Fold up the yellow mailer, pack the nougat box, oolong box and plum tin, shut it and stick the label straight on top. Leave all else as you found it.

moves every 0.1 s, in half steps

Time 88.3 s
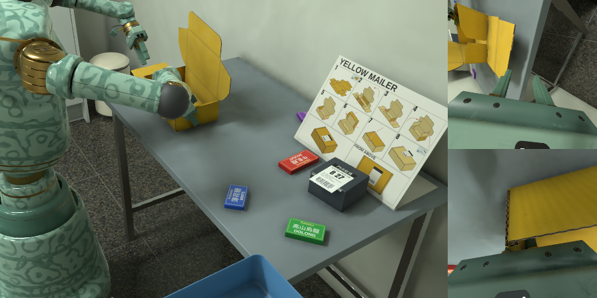C534 R483712599536586536449486585009e473643511 L430701698544569443465572560045e344638702

R503502495528498515500 L520508469e505520497
R503502495524498509500 L536516439e511528496
R502500498515500505500 L543520424
R502502498504500501500 L544518426
R500502500492500493500 L527508453
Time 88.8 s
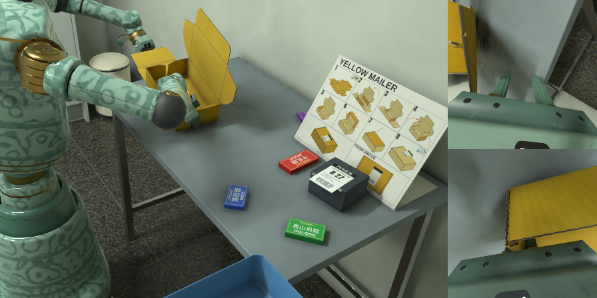C534 R483713598529584546450472582009e471645503 L439705683543569442465572560045e347643701

R498502502481500486500 L510496480
R499502504476498483500e508488547 L503486493500500500500
R499502504476498483500 L504480491
R498502502478500484500 L509470486
R500504502481500486500 L512462481
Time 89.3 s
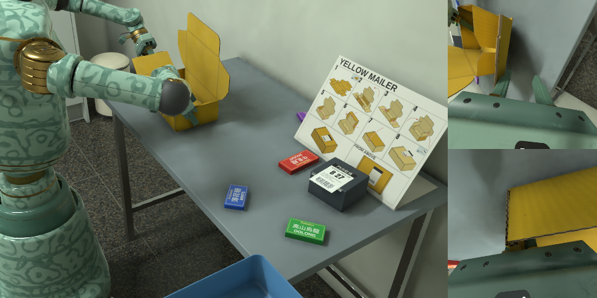C534 R483712599540587528448496585009e473642514 L441700679543569443465572560045e348641701

R500502502487500488500 L518448468
R500502500 L527438453
L534440440
L539450431
L540466428500500502500
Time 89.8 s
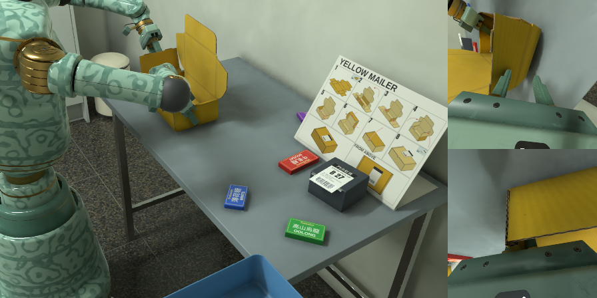C534 R483712599543587525448501585009e473642517 L448688667543570443465571561045e353636701

L539482433503500504500e549484492
L533498442514500509500e557472488
L526510456526500515500
L516526470535500519500
L508540482539500522500
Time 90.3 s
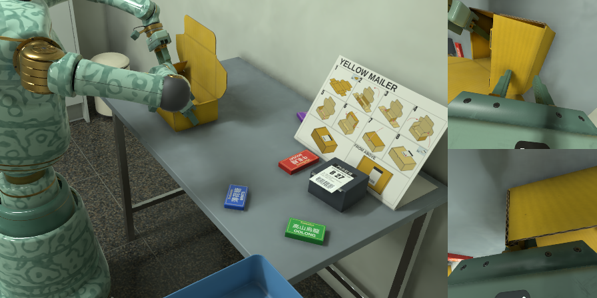C534 R483712599543587524448502585009e473642518 L456689653534585459457553573045e368629697

L505550493543498518500
L504554499543496509500
L507556503550494506500
L511554502556494505500
L513550503551496502500e571482450
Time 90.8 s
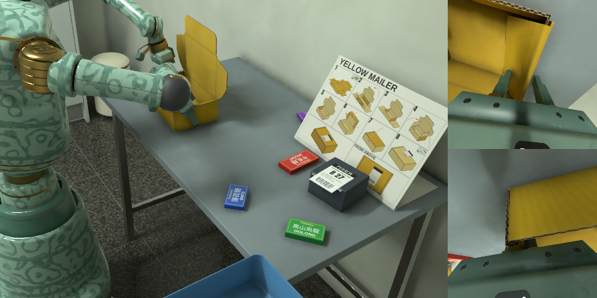C534 R482712599542587524448502586009e473642518 L458701652528596496450518585045e384623689

R502502500 L512548508544498497500
L505534513539498492500
L499514515534500489500
L497502515530502488500
L497498513527502490500
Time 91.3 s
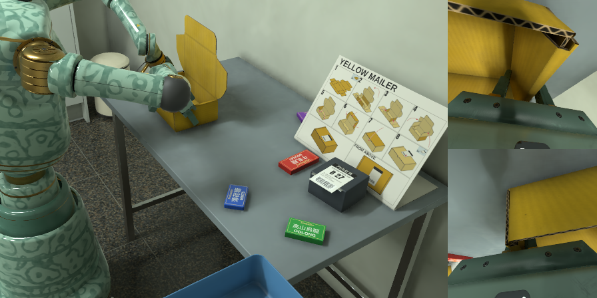C534 R482712599542587524448502586009e473642518 L459708656536588530450491586045e394622681

L498498509517500494500
hold
hold
hold
L499502504502500502460
L499500504502500502460
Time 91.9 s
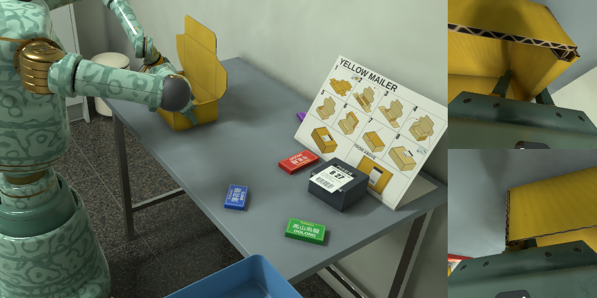C534 R482712600542587525448501585009e473642518 L459708656538586534450488586041e395621680

L497500507502498502460
hold
hold
hold
L494508509509498506512
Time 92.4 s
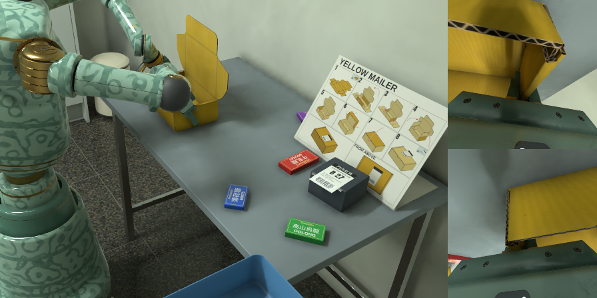C534 R483712599542588524448501585009e473642518 L459707656540586531450493586011e393621682

L491512516e505510497
L493516514e505520497
L494518511e502524500
L494522509
L494522509
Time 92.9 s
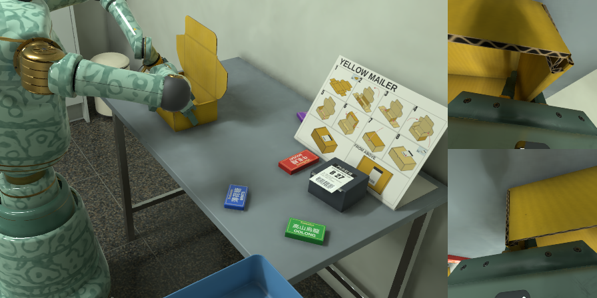C534 R482713600541588524448501585009e473642518 L459709657539586534450489586024e393625682

L495524507
L495526507
hold
L495522507
hold
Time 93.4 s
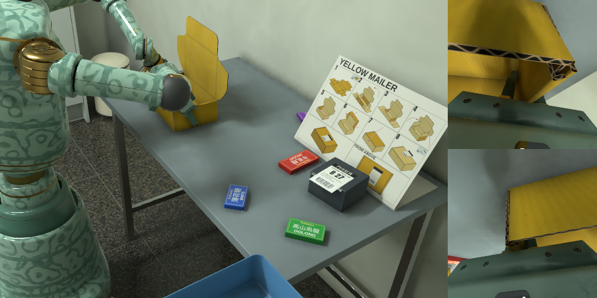C534 R482713599540589523448501585009e473642519 L459710657538586533450489586024e393626682

hold
L495524507
L497528505
L497530505
L497532505
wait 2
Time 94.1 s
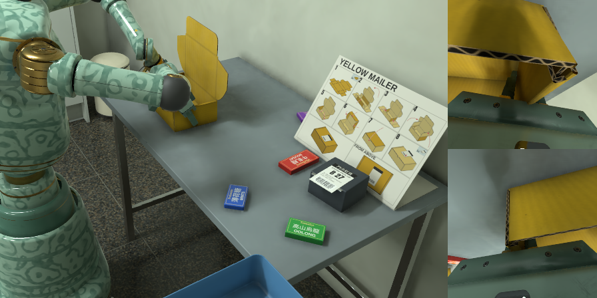C534 R482713599540589523448501586009e473642519 L459711657538587532451489586024e393626682

hold
L497532507
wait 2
L497522507508496498497
L497512507
L498506509507496496497
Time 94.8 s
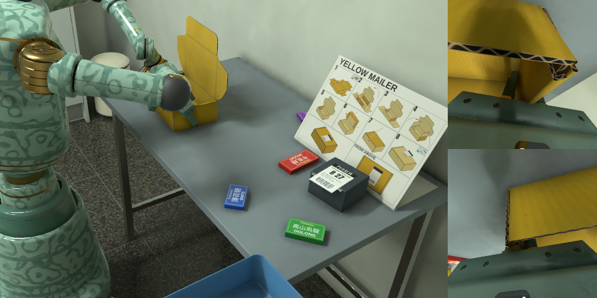C534 R482713599540588523448501586009e473642518 L458711657537588532451489586022e393626682

L498502509
L498504509508496498497
L500506508508498498500
L500506508506498499497
hold
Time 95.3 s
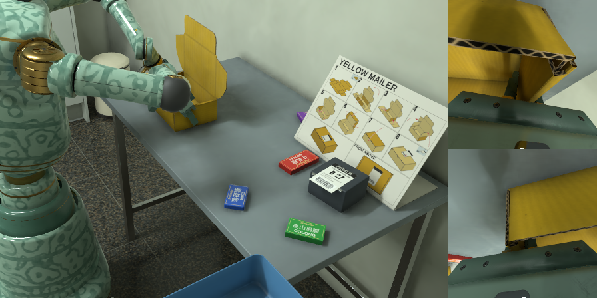C534 R482712599542587524448501585009e473642518 L458710657537587533450488586017e393626682

L500508508506498499497
hold
L499508506504498499497
hold
L499508506504500499504
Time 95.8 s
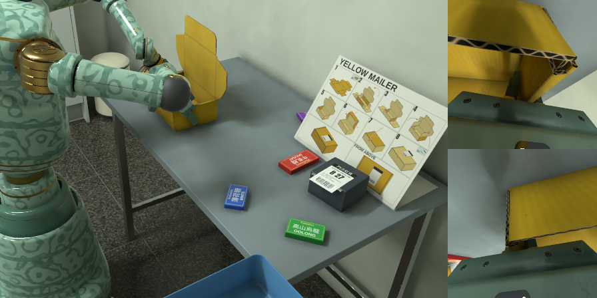C534 R482712599542587524448501585009e473642518 L458710657537587533450489586016e393626682

L499514506506500499500
L499520506
L499526504
L499528504
L499530504
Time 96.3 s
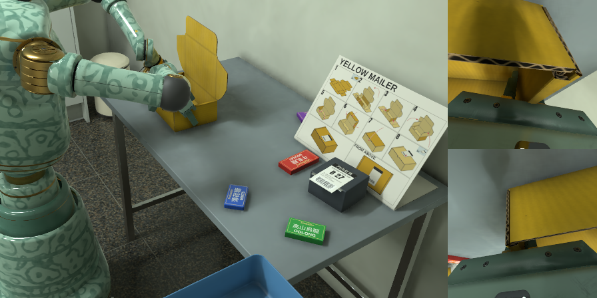C534 R482713599541588523448501586009e473642518 L458711657537586534450487586020e394627681

L497530505
L497530505
hold
hold
hold
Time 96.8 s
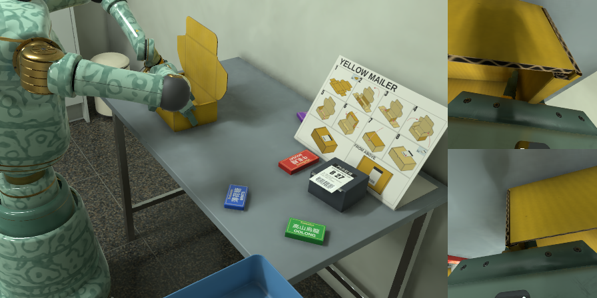C534 R482713599541589523449501586009e473642518 L458711657536587533450487586020e394627681

R506498501505498493540 L501510504505498495525
R506490501505498493540 L500484502
R504448499503498493540 L500438502e491458506
R499400494503498495535 L494394501e476426513
R488376480 L474378503e461416518
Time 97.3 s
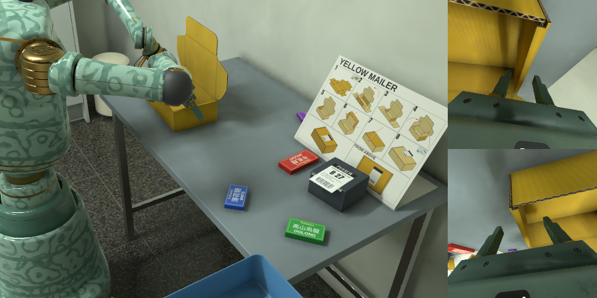C534 R482699598543587525448502585084e474636516 L457697657537586535449487585045e392619683

R486382462 L455388507500506498500e441424529
R509414437500498500500 L434418524496526503500e401454555
R539446414500494500500 L417446544493548506500
R564476407500490500500 L413466555491562506500
R581494408500488500500 L416474558489570506500
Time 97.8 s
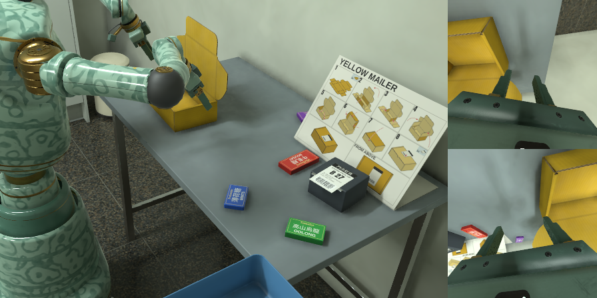C534 R491683579542587527443501582084e471626494 L438680667544588516484490598045e362610697

R590508414498490500500 L419480560489574508500
R598512422500492500500 L421480561489576506500
R607512437e482504465 L419480562489576506500
R616506451500498498500 L422480557489570504500
R620500461 L452488535492544502500
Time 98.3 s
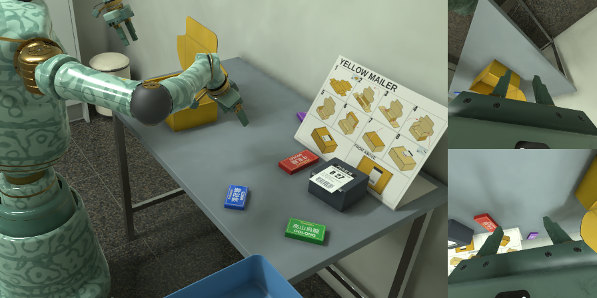C534 R519685562540587529439501579084e465628480 L418675683539590481546499589045e326621701

R624500466 L482494512496518501500
R626500468 L498498500
R624500468
R619500471
R615508472
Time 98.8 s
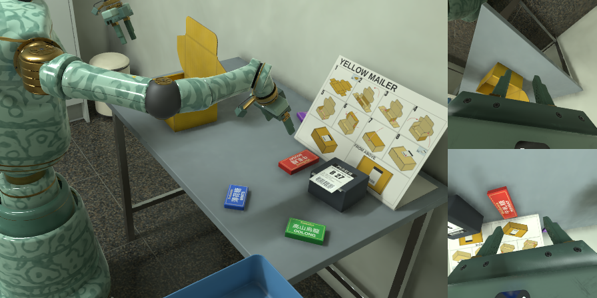C534 R551686553539587529439501579084e470631492 L417674683538590479549500587045e324622701

R597538478503500493500
R572570485504500491500
R539558492504500491500
R512526500
R500502502
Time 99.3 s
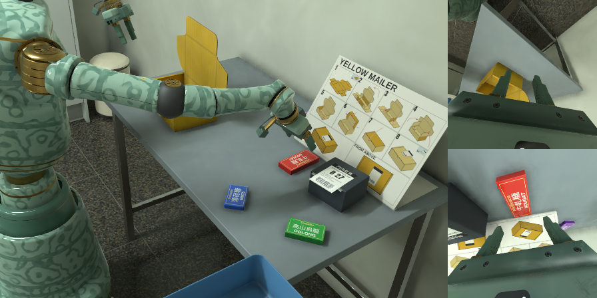C534 R564697549543585532438501579084e473640507 L417674683537590479550500587045e324622701

hold
R498504502
R503530504505500495500
R505560505510500488500
R505578503513500483500
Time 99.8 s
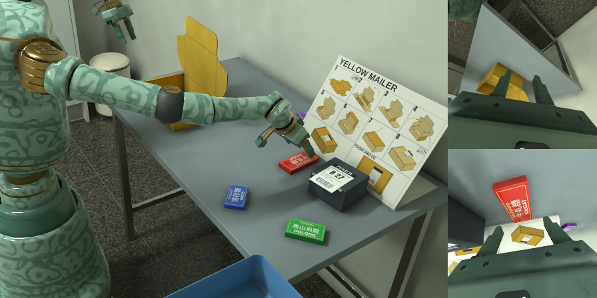C534 R565705550547580536438501579084e472644507 L417674683538590479549500587045e324622701

R505578503513500483500
R502550500508500488500
R500518500
hold
hold
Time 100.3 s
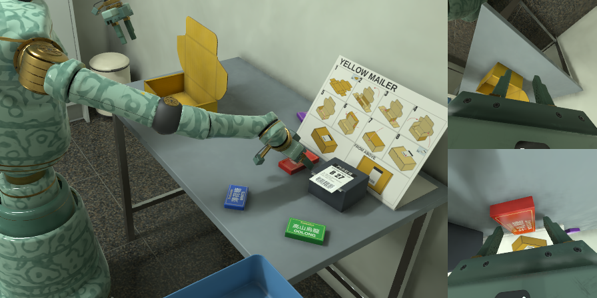C534 R565714551552575540438502579084e470652507 L417674683538590479549500587045e324622701

R500500500500500500469
hold
hold
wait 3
R498494500
R498454500e504468473
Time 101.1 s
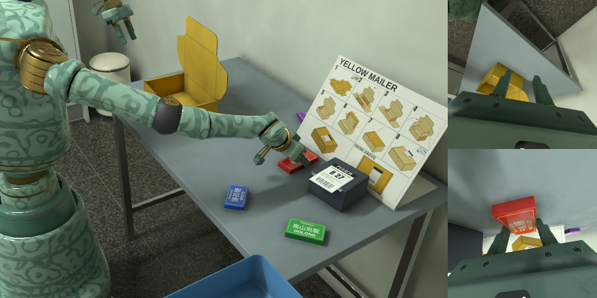C534 R565714551552575540438502579055e470651507 L417674683538590479549500587045e324622701

R498406500e507442454
R492380500e505432448
R482382504e500438449
R450412515e488448435
R413446524
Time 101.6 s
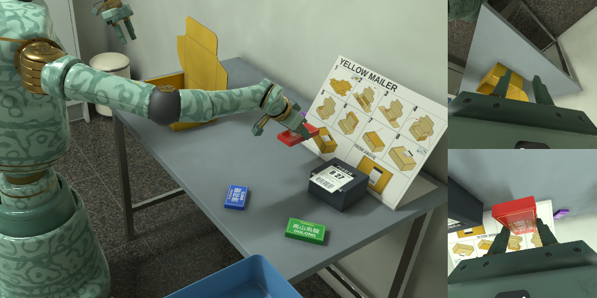C534 R561689552553575539439502579055e470636493 L417675683537590479549500587045e324622701

R390476529
R382492533
R381498535
R381500535
R380500533
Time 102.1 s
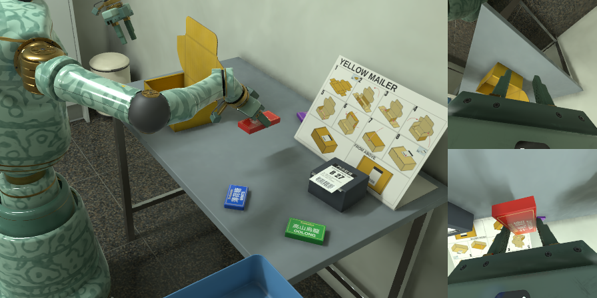C534 R531685560554575539439503579055e464632477 L417674683537590479549500587045e324622701

R381500535
R386498542501500504500
R390498552499500506500e513496522
R402496569496502509500e531490553
R413494583492504510500
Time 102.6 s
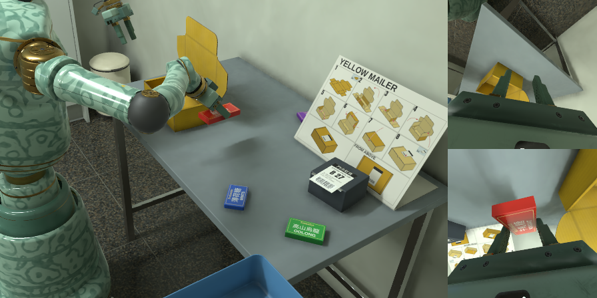C534 R503685572552577538440501580055e465632480 L417674683538590479549500587045e324622701

R422492594490504512500
R424490596491504514500
R426490595491504514500
R426492595493504514500
R426496595493504514500
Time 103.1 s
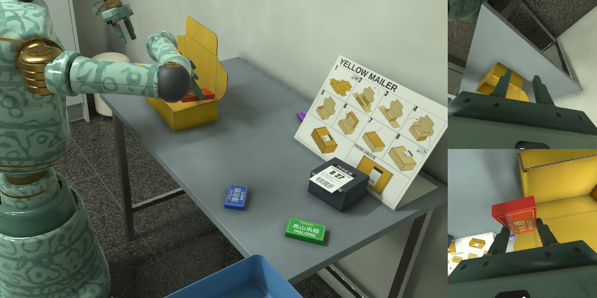C534 R483683598544585529443501582055e474628511 L417674683537590479549500587045e324622701

R426500595491504514500
R426504595491504514500
R426506595493504514500
R428506595492504512500
R432510594492504512500
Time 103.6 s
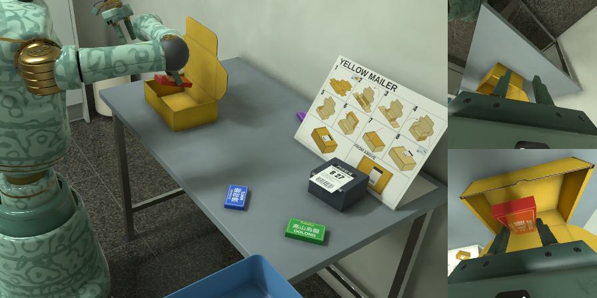C534 R463684623534592520447502585055e470625544 L417674683537590479549500587045e324622701

R462526592494502511500
R497544582496502509500
R513536552
R508514519
hold
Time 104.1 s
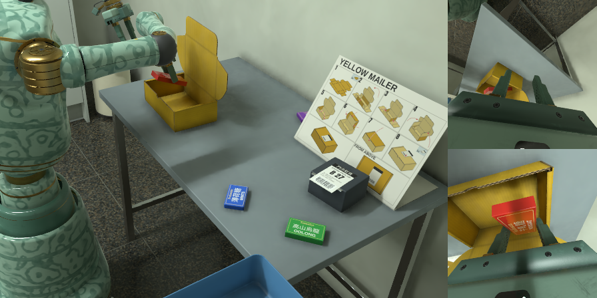C534 R460691640529595515449502586055e461631561 L417675683537590479550500587045e324622701

hold
hold
hold
R502500500
hold
hold
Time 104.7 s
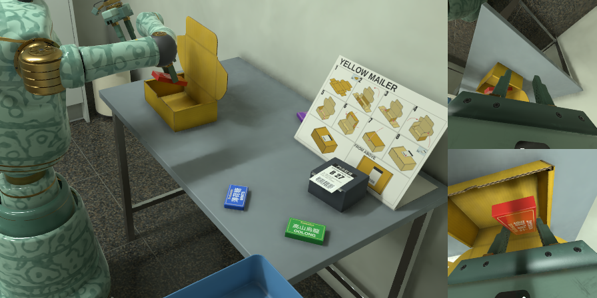C534 R460692640529595516448502586055e461631561 L417674683538590479549500587045e324622701

hold
R503534504
R506570507
R505588505
R503584504500502500500
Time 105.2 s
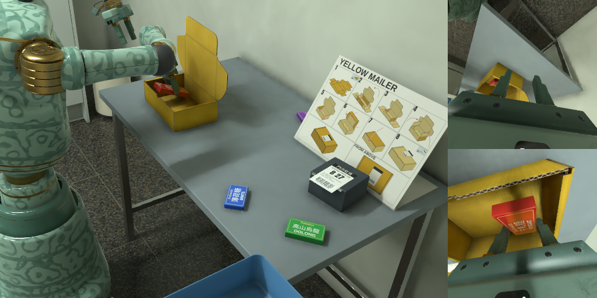C534 R461703641529595515448502586055e460638562 L417675683537590479549500587045e324622701

R500566500
R498542498
R498522498
hold
hold
hold
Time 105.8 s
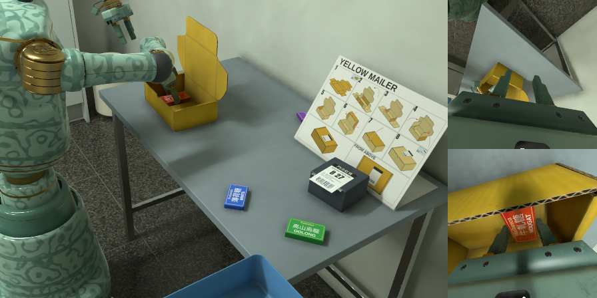C534 R461713641529594515449502586055e458645563 L417674683538590479549500587045e324622701

R498456498500500502509
R495408497e515440493
R494380489
R490386473
R492410444496500503500
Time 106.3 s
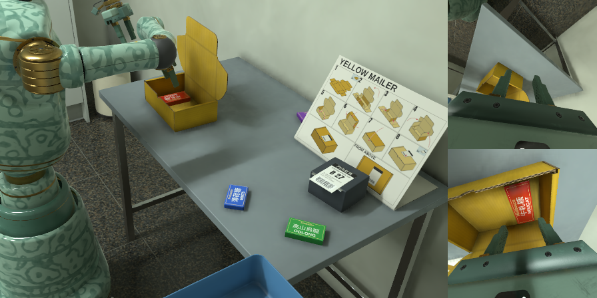C534 R460695640529594516449501586064e462631560 L417674683538590479550500587045e324622701

R503436416495500505500
R522464397494500509500
R539482392492500512500
R547492390493500514500
R549496392491500514500
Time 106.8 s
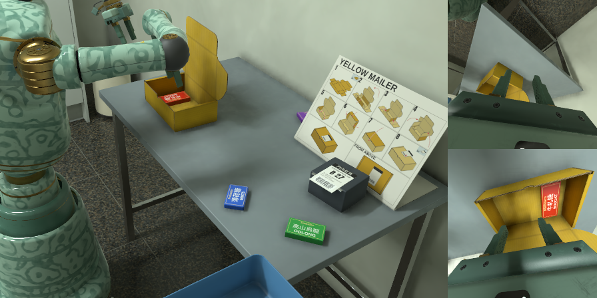C534 R467683614521597512449501586064e472624536 L417674683538590479550500587045e324622701

R551496393492500512500
R554496395493502508500
R560500396
R565502399498504500500
R570502404501506496500
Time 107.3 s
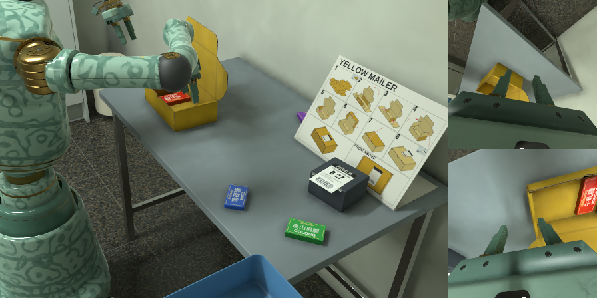C534 R482683587515599508450501587064e474625509 L417674683538590479549500587045e324622701

R575502411504506491500
R590504434505506487500
R602506462507508484500
R609508504507510484500
R601506532507510484500
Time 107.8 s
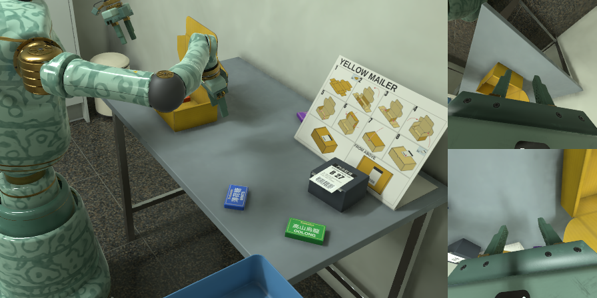C534 R503685572525596511455501589064e472629497 L417674683538590479549500587045e324622701

R562502532504506489500
R521500514
R503496504
hold
hold
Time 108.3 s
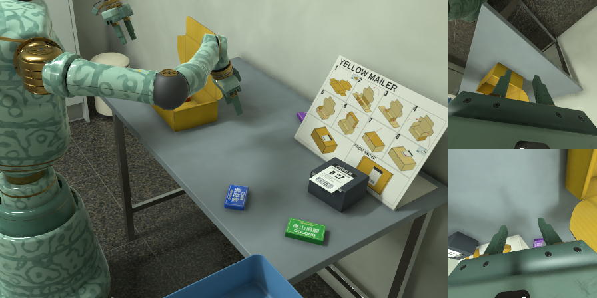C534 R514685577531594512458502591064e473631501 L417674683538590479549500587045e324622701

B502500500
B505499500
B509497500
B513496500
B517496500
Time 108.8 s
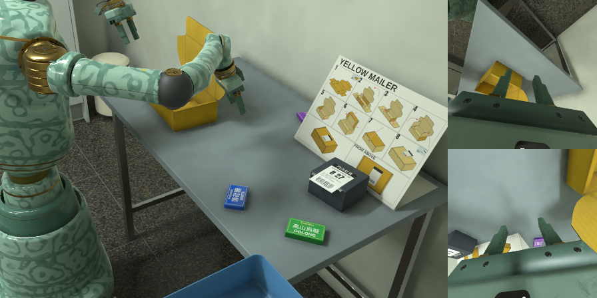C534 R518685578531594512458502591064e476631502 L421674684538590479549500587045e328622701

B519496500
B521495500
B523494500
B525493499
B525493499
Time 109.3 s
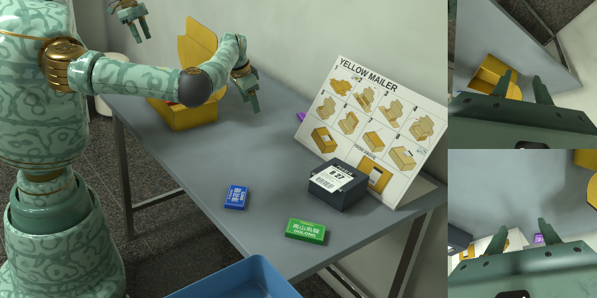C534 R529685580531594512458502591064e488631505 L432674687538590479550500587045e339622704

B525494500
B524494500
B522494500
B520495500
B518496500
